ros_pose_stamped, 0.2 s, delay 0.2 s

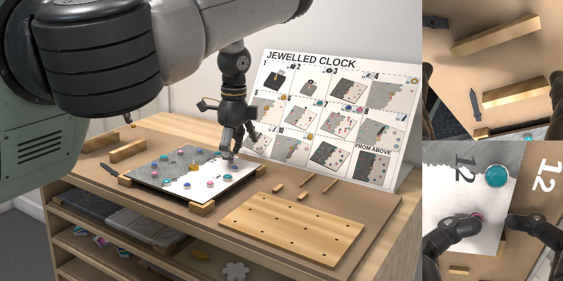R 595 -43 47, -1 0 -100, 97 24 0, 22, tips 0 -20 128, 23 98 134, 0 19 131, -23 102 130. L 493 313 92, 0 0 -100, 91 -42 0, 126, tips 0 74 145, 23 -101 131, 0 -73 147, -23 -102 129. Base. Camera -210 -577 465, 75 56 -36, 59 -80 -1
right_pose: {position: {x: 0.5951, y: -0.0429, z: 0.0470}, orientation: {x: -0.618, y: -0.786, z: 0.001, w: 0.002}}
right_gripper: {position: 0.0216}
right_thumb: {thumb_x: 0.0000, thumb_y: -0.0199, thumb_z: 0.1282}
right_index: {index_x: 0.0230, index_y: 0.0976, index_z: 0.1336}
right_middle: {middle_x: 0.0000, middle_y: 0.0194, middle_z: 0.1310}
right_ring: {ring_x: -0.0230, ring_y: 0.1020, ring_z: 0.1297}
left_pose: {position: {x: 0.4925, y: 0.3131, z: 0.0921}, orientation: {x: 0.843, y: 0.537, z: 0.000, w: 0.002}}
left_gripper: {position: 0.1261}
left_thumb: {thumb_x: 0.0000, thumb_y: 0.0741, thumb_z: 0.1455}
left_index: {index_x: 0.0230, index_y: -0.1006, index_z: 0.1310}
left_middle: {middle_x: 0.0000, middle_y: -0.0730, middle_z: 0.1471}
left_ring: {ring_x: -0.0230, ring_y: -0.1024, ring_z: 0.1293}
base: {forward: 0.0000, left: 0.0000, turn_left: 0.000}

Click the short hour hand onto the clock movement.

right_pose: {position: {x: 0.5964, y: -0.0444, z: 0.0461}, orientation: {x: -0.613, y: -0.790, z: -0.002, w: 0.000}}
right_gripper: {position: 0.0267}
right_thumb: {thumb_x: 0.0000, thumb_y: -0.0249, thumb_z: 0.1363}
right_index: {index_x: 0.0230, index_y: 0.1017, index_z: 0.1296}
right_middle: {middle_x: 0.0000, middle_y: 0.0195, middle_z: 0.1309}
right_ring: {ring_x: -0.0230, ring_y: 0.1015, ring_z: 0.1299}
left_pose: {position: {x: 0.4897, y: 0.3185, z: 0.0878}, orientation: {x: 0.817, y: 0.577, z: -0.001, w: 0.002}}
left_gripper: {position: 0.1130}
left_thumb: {thumb_x: 0.0000, thumb_y: 0.0652, thumb_z: 0.1451}
left_index: {index_x: 0.0230, index_y: -0.1035, index_z: 0.1281}
left_middle: {middle_x: 0.0000, middle_y: -0.0633, middle_z: 0.1468}
left_ring: {ring_x: -0.0230, ring_y: -0.1030, ring_z: 0.1294}
base: {forward: -0.0001, left: 0.0000, turn_left: 0.000}
